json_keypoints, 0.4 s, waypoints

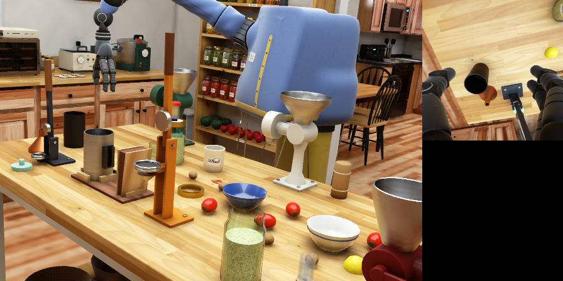R 780 -180 274, -1 1 -100, -9 100 1, 138, tips 0 -81 177, 15 80 179, -15 80 179. Base. Camera 1269 1816 591, -44 -86 -25, -90 43 8
{"arm": {"points": [781.1, -180.7, 393.7, 787.3, -258.9, 273.2, 773.6, -101.2, 274.1], "thumb": [0.0, -81.0, 176.8], "index": [15.2, 79.8, 178.6], "middle": [-15.2, 79.8, 178.6]}, "base": [0.0, 0.0, 0.000]}

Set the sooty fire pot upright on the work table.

{"arm": {"points": [829.4, -204.1, 368.3, 838.3, -276.6, 248.2, 820.6, -131.3, 248.4], "thumb": [0.0, -76.0, 176.8], "index": [15.2, 74.5, 178.6], "middle": [-15.2, 74.5, 178.6]}}
